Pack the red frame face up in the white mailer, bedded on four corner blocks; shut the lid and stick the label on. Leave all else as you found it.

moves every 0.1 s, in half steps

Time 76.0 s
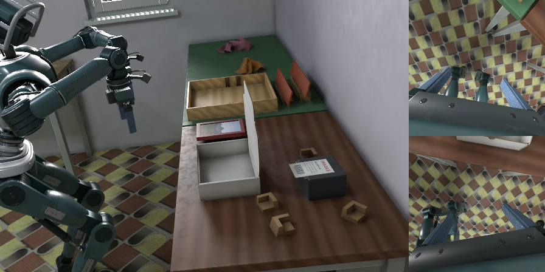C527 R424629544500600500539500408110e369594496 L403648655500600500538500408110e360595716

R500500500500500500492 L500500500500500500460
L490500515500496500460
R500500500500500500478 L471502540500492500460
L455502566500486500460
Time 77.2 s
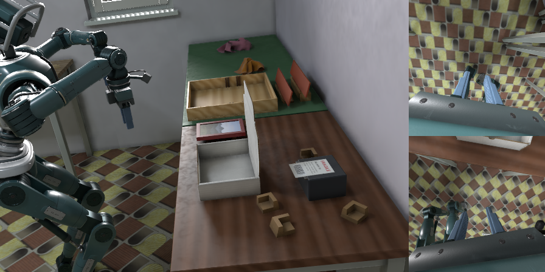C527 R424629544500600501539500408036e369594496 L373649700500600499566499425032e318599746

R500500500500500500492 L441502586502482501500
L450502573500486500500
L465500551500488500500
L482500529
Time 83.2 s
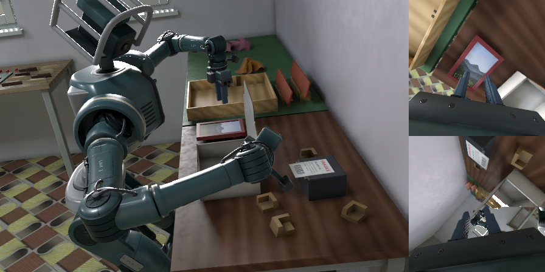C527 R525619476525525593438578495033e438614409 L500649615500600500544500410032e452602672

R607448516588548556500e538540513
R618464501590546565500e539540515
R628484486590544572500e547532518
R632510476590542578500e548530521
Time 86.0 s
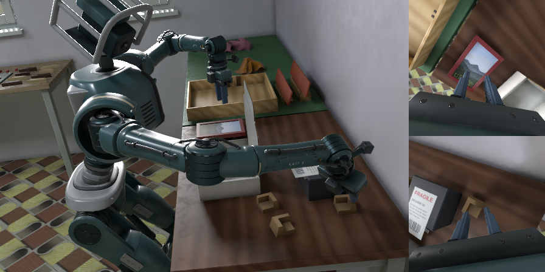C527 R576666476529588538561513422033e487609439 L500649615500600500544500410032e452601672

hold
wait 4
R501500498
hold
hold
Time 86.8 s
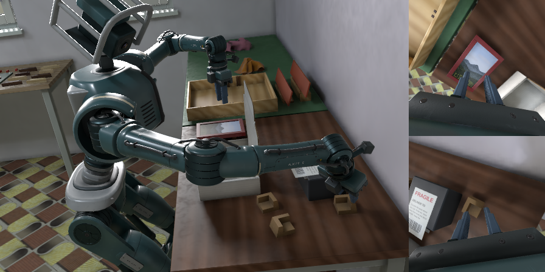C527 R576666475530588538561514422033e487609438 L500649614500600500544500410032e452601672

hold
R501504509499514502500
R499506519499532504497
R500508528497546507500
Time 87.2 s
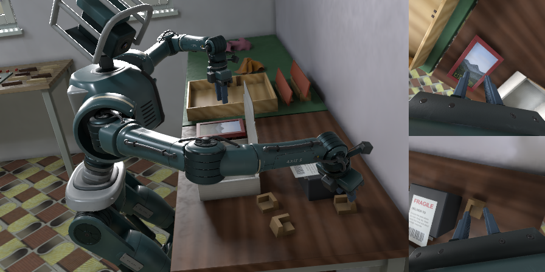C527 R576667478533588533548514413030e487608438 L500649614500600500544500410032e452601672

R499508530497554507497e508474512
R498510533497556507500e515468521
R498510532497556507500
R499512525500546506500
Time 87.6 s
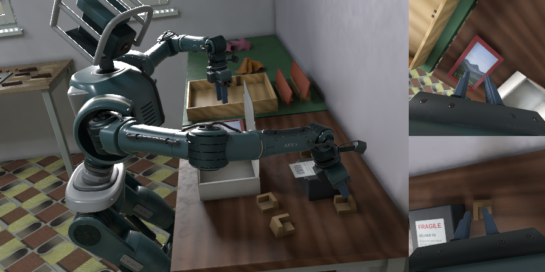C527 R575669485538591517510514402027e489602442 L500649615500600500544500410032e452602672

R497520518500532504497
R498526510499518504496
R499530504499508502497
R500526500
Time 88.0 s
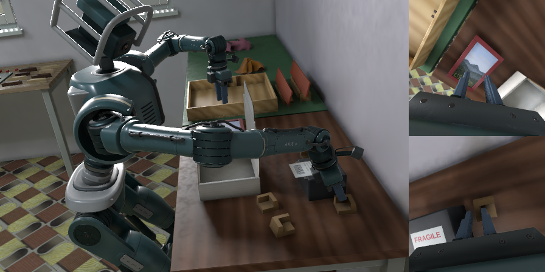C527 R575675487538592513498514401021e491603445 L500649615500600500544500410032e452602672

R500520500500500500497
R500512500
R500506500500500500497
hold
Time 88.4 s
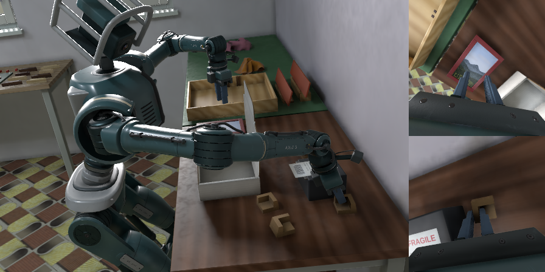C527 R575677487538592513498514401014e492604446 L500649614500600500544500410032e452602672

R500500500500500500497
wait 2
R498478499
R496452499
R484426498e482454480
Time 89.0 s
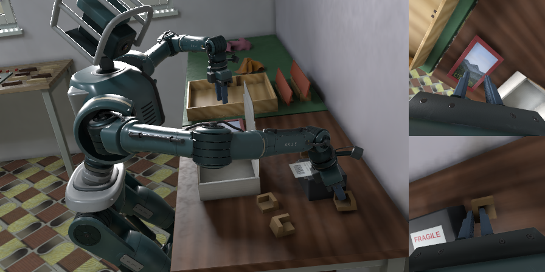C527 R575672486538592512498514401014e491602445 L500649614500600500544500410032e452602672

R465414497
R445406492500498500500
R429408489
R420410486
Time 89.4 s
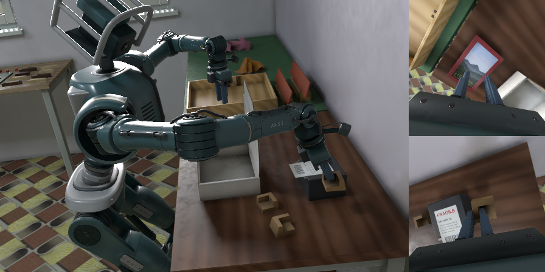C527 R564654485538592513499514401014e483592436 L500649614500600500544500410032e452602672

R413414485e438460450
R409420486499498502500
R404426486
R399432489
